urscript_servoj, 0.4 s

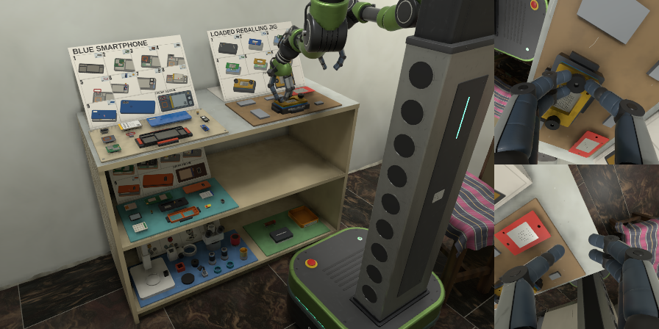R joints 12 11 78 39 -79 100, 554 -249 880, 0 0 -100, -44 -90 0, 32, tips 0 -25 145, 12 24 147, -12 24 147. L joints -27 5 76 -30 -57 -124, 492 59 823, -7 -1 -100, 95 31 -7, 16, tips 0 19 146, 12 -15 146, -12 -15 146. Torso joints 772. Base. Camera -633 920 1365, 73 -45 -52, -53 -85 0
servoj([0.2051, 0.1863, 1.3553, 0.6865, -1.3815, 1.7413]) # right
rq_move(191) # right
set_thumb([0.000, -0.025, 0.145]) # right
set_index([0.012, 0.024, 0.147]) # right
set_middle([-0.012, 0.024, 0.147]) # right
servoj([-0.4675, 0.0805, 1.3298, -0.5233, -1.0014, -2.1668]) # left
rq_move(222) # left
set_thumb([0.000, 0.019, 0.146]) # left
set_index([0.012, -0.015, 0.146]) # left
set_middle([-0.012, -0.015, 0.146]) # left
set_torso([0.772])
set_base([0.000, 0.000, 0.0000])

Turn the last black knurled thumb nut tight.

rq_move(190) # right
set_thumb([0.000, -0.026, 0.145]) # right
set_index([0.012, 0.025, 0.146]) # right
servoj([-0.4218, 0.0342, 1.3827, -0.2858, -0.8071, -2.6744]) # left
rq_move(251) # left
set_thumb([0.000, 0.005, 0.141]) # left
set_index([0.012, -0.007, 0.143]) # left
set_middle([-0.012, -0.009, 0.144]) # left
set_base([0.000, 0.000, 0.0002])
